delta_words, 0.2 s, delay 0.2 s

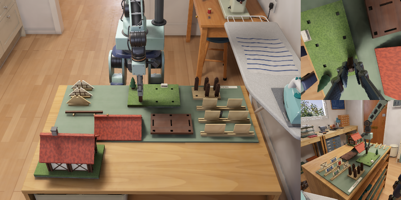R -50 969 1183, 2 100 -2, -1 -2 -100, 17. Base. Camera 1069, 0 66 75, 100 0 0

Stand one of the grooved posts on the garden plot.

R right 1 down 7 tipaway 0 close 8
